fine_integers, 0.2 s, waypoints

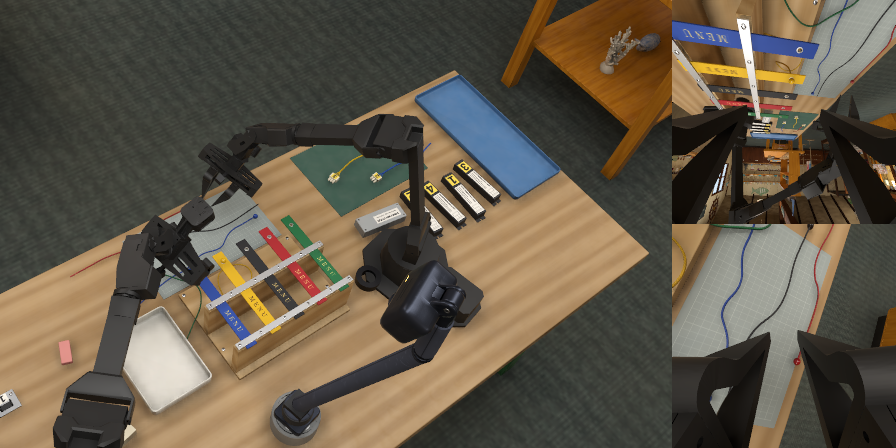R 475 -231 891, 17 49 -86, 94 20 30, 25. L 319 -39 1035, -6 -62 -78, 99 -11 1, 66. Camera -257 546 2343, 27 -52 -81, -76 -63 15
47527,-23061,89051,-17348,-22962,-7599,2472,31866,-3934,103503,19492,17313,-6696,6600

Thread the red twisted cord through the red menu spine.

49088,-24300,87651,-19413,-20208,-6896,2447,31868,-3927,103505,19486,17324,-6692,6600
